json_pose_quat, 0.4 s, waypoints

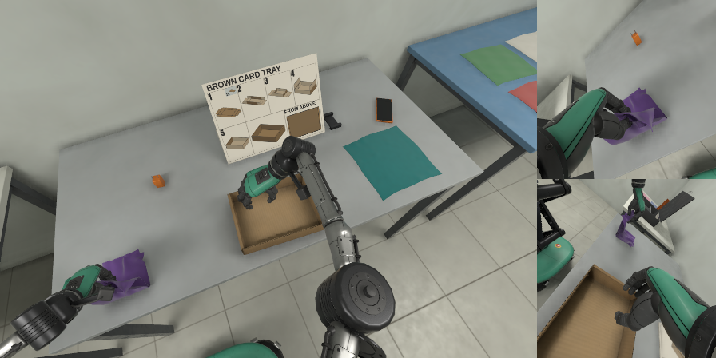R 534 -377 942, 0 4 -100, 9 100 4, 44, tips 15 17 124, 21 76 125, 4 76 125, -13 76 122, -27 79 109. L 465 74 900, -7 0 -100, -100 -3 7, 0, tips 16 -48 121, 22 -57 127, 5 -52 124, -12 -47 122, -27 -49 110. Base. Camera 220 -313 1601, 49 -15 -86, -35 -94 -4
{"right": {"position": [0.534, -0.377, 0.942], "rotation": [0.001, 0.046, 0.999, 0.018], "gripper": 0.044, "thumb": [0.015, 0.017, 0.124], "index": [0.021, 0.076, 0.125], "middle": [0.004, 0.076, 0.125], "ring": [-0.013, 0.076, 0.122], "little": [-0.027, 0.079, 0.109]}, "left": {"position": [0.465, 0.074, 0.900], "rotation": [0.025, 0.717, -0.696, -0.025], "gripper": 0.000, "thumb": [0.016, -0.048, 0.121], "index": [0.022, -0.057, 0.127], "middle": [0.005, -0.052, 0.124], "ring": [-0.012, -0.047, 0.122], "little": [-0.027, -0.049, 0.110]}, "base": [0.000, 0.000, 0.000]}

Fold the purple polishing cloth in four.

{"right": {"position": [0.534, -0.376, 0.942], "gripper": 0.043}, "left": {"position": [0.487, 0.075, 0.895], "rotation": [0.105, 0.712, -0.686, -0.104], "thumb": [0.021, -0.079, 0.100], "index": [0.019, -0.029, 0.113], "middle": [0.005, -0.043, 0.119]}}
